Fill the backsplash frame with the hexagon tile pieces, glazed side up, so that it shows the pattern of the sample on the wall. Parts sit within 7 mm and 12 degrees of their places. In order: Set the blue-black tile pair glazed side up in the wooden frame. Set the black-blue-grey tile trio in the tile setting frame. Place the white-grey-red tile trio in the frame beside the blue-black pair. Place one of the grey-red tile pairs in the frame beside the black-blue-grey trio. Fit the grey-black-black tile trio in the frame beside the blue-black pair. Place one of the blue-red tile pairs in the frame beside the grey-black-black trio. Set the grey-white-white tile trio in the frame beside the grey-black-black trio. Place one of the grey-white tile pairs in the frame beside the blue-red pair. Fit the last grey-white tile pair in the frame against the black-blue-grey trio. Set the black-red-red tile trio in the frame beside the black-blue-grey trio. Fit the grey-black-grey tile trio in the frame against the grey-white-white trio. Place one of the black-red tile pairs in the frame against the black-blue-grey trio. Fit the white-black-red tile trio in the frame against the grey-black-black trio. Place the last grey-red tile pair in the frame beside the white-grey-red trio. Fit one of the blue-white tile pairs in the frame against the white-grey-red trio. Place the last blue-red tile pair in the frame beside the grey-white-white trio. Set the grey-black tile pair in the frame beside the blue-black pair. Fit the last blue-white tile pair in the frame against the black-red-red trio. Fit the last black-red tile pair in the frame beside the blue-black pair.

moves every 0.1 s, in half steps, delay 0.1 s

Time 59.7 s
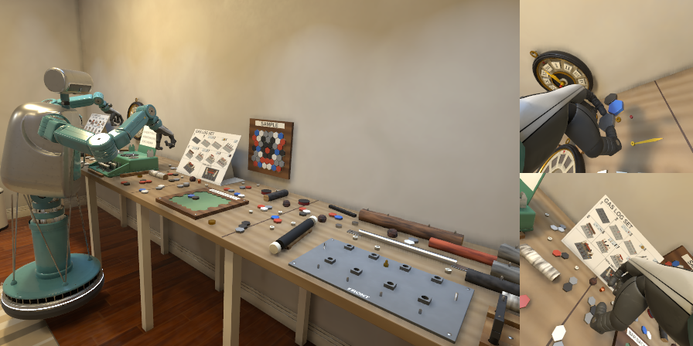C513 R383564635503600504562496578023t517521606i516573607m506544574e344551555 L252552790514599500471505404016t518474607i518433608m506455563e171522741

B501495500
B502491500
B504488501
B505484501
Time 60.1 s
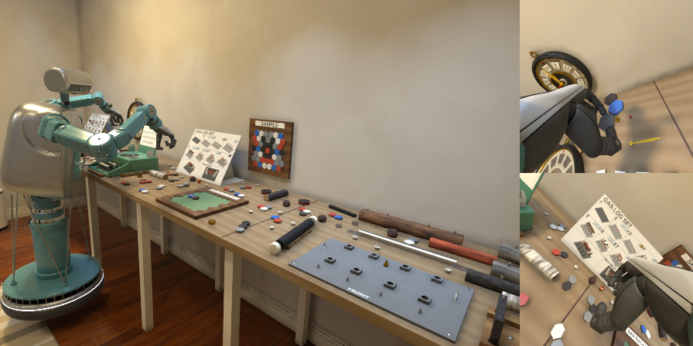C513 R384564634503600504562496578023t517521606i516573607m506544574e346551553 L253552788514599500471505404016t518474607i518433608m506455563e172522739

B505481501
B506477501
B507474501
B508470501
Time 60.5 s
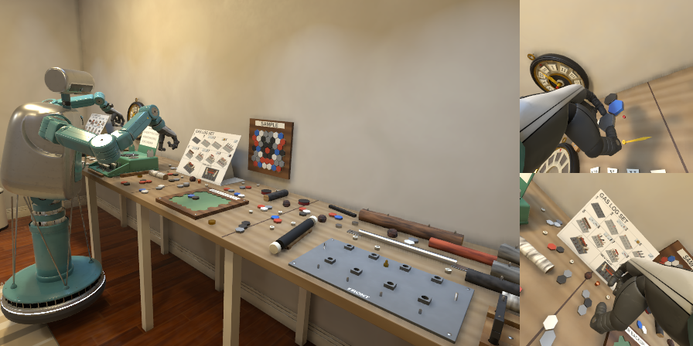C513 R390564627503600504562496578023t517521606i516573607m506544574e351551547 L258552781514599500471505404016t518474607i518433608m506455563e177522733

B509467501
B510464501
B511461501
B512458502
